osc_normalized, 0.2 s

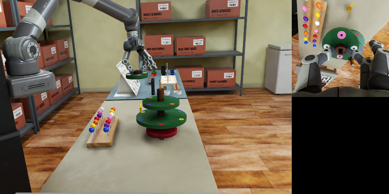R 591 -151 331, -8 -19 -98, 92 -38 0, 31, tips 0 -28 175, 30 94 176, 0 27 178, -30 101 174. Base. Camera -308 -1205 580, 65 71 -28, 73 -68 -4

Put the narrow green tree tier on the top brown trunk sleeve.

[0.033, -0.306, 0.121, -0.007, 0.000, -0.228, 0.78, 0.000, 0.000, 0.000, 0.000, 0.000, 0.000, 0.000, 0.000, 0.000, 0.000, 0.000, 0.000, 0.000, 0.000, 0.000]
